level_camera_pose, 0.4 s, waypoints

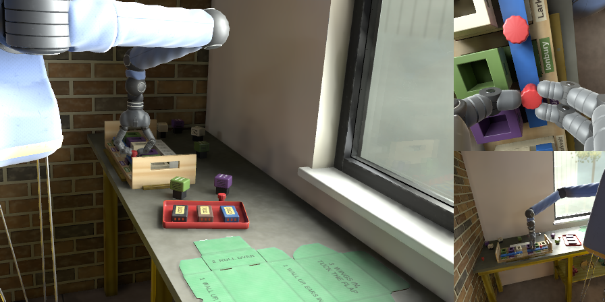R -319 586 1879, -1 100 0, -99 -1 -13, 16, tips 0 -20 158, 15 18 160, -15 18 160. Base. Camera 1518, 2 28 96, 100 -6 0
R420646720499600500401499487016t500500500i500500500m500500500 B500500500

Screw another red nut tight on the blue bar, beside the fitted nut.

R420646719499600500422500562001t500507497i500495497m500495498
